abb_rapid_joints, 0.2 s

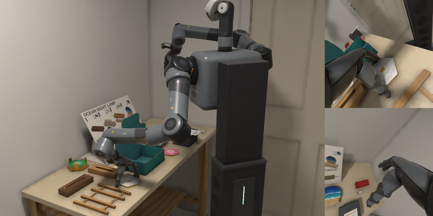R joints 100 34 -68 89 -112 88 -105, 531 99 432, 0 0 -100, 100 0 0, 96, tips 17 -13 122, 29 106 123, 6 107 125, -13 40 67. L joints -50 18 36 109 81 -88 -109, 89 461 14, 4 -1 -100, -46 89 -3, 96, tips 17 11 122, 29 -102 125, 6 -105 124, -13 -40 67. Torso joints 788. Base. Camera -1236 675 762, 92 -27 -29, -29 -96 -2
T_ROB_R: MoveAbsJ [99.9,34.2,-68.2,88.5,-111.9,88.4,-105.4], vmax, fine, tool0;
T_ROB_R: g_MoveTo 96.0;
T_ROB_R: Set_thumb [16.8,-13.0,121.8];
T_ROB_R: Set_index [29.1,106.0,123.5];
T_ROB_R: Set_middle [5.6,107.0,124.6];
T_ROB_R: Set_ring [-13.1,40.4,67.2];
T_ROB_L: MoveAbsJ [-50.2,17.8,36.1,108.9,81.4,-87.9,-108.7], vmax, fine, tool0;
T_ROB_L: g_MoveTo 96.0;
T_ROB_L: Set_thumb [16.7,11.4,122.3];
T_ROB_L: Set_index [28.6,-101.8,124.6];
T_ROB_L: Set_middle [5.6,-104.7,124.1];
T_ROB_L: Set_ring [-13.1,-40.2,66.6];
Set_torso [787.9];
Set_base [0.0,0.0,0.0];

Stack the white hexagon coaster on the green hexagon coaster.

T_ROB_R: MoveAbsJ [99.9,34.1,-68.2,88.4,-111.8,88.5,-105.4], vmax, fine, tool0;
T_ROB_R: Set_thumb [16.8,-12.7,121.9];
T_ROB_R: Set_ring [-13.5,39.6,67.7];
T_ROB_L: MoveAbsJ [-50.2,17.8,35.8,108.9,81.2,-87.7,-108.6], vmax, fine, tool0;
T_ROB_L: g_MoveTo 79.6;
T_ROB_L: Set_thumb [16.7,2.4,123.3];
T_ROB_L: Set_index [28.0,-93.3,124.6];
T_ROB_L: Set_middle [5.6,-92.7,124.1];
T_ROB_L: Set_ring [-13.2,-40.2,66.7];
Set_base [0.1,0.0,0.0];
